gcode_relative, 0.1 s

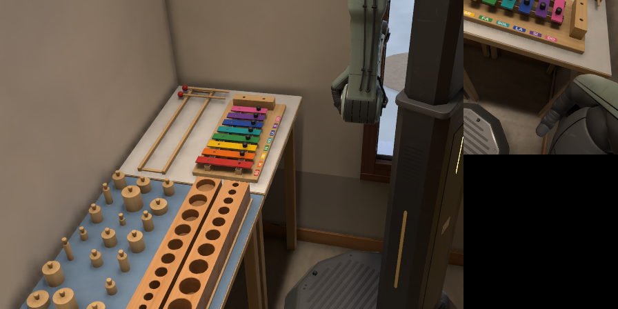R 225 -228 805, -42 14 -90, 91 13 -40, 17, tips 19 31 149, 20 82 150, 8 53 90, -13 48 80. Base. Camera -510 1148 1814, 54 -59 -60, -77 -63 -8

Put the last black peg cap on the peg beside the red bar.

G91 G1 X0.0 Y0.0 Z0.0 A0.0 B0.0 C0.0 S53.8
M100 (thumb) 0.0 -14.3 -0.8
M100 (index) -0.1 13.8 -1.2
